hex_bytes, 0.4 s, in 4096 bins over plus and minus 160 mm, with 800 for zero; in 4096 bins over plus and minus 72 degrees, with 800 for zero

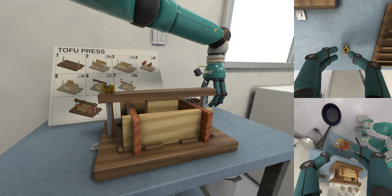R 346 1 -5, -20 97 16, -70 -3 -71, 44, tips 0 -31 145, 12 30 146, -12 30 146. L 255 127 444, 0 100 0, -19 0 98, 25, tips 0 22 146, 12 -21 146, -12 -20 146. Base. Head 44 14. Camera 180, 0 25 97, 100 0 0

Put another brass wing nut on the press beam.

800800800800800800A5F8008008008008008008008008007EC80B8147F78007EDCB8800800800800800800800800800800800800800800
